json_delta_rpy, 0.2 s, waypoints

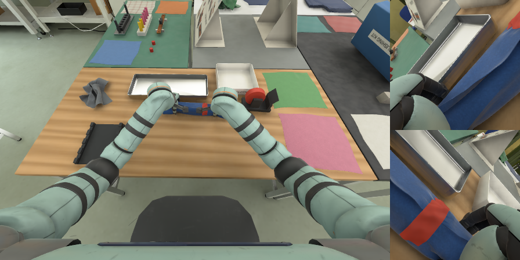R 539 -89 833, 2 -1 -100, 99 -11 2, 28, tips 14 21 104, 18 60 105, 3 63 104. L 554 85 832, 1 0 -100, -99 11 -1, 30, tips 13 -18 104, 18 -60 105, 4 -62 104. Base. Head 0 52. Camera 134 0 1348, 51 0 -86, 0 -100 0

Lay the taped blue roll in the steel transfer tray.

{"right": {"position": {"x": 0.2, "y": 0.0, "z": 0.1}, "grip": 0.10, "thumb": {"thumb_x": -0.2, "thumb_y": 8.5, "thumb_z": -1.6}, "index": {"index_x": 0.0, "index_y": -8.0, "index_z": -1.0}, "middle": {"middle_x": 0.0, "middle_y": -5.0, "middle_z": -1.0}}, "left": {"position": {"x": 0.2, "y": 0.0, "z": -0.3}, "grip": 0.17, "thumb": {"thumb_x": 0.0, "thumb_y": -11.0, "thumb_z": -2.0}, "index": {"index_x": 0.0, "index_y": 8.0, "index_z": -1.0}, "middle": {"middle_x": 0.0, "middle_y": 6.0, "middle_z": 0.0}}, "base": {"forward": 0.0, "left": -0.1, "turn_left": 0.0}}
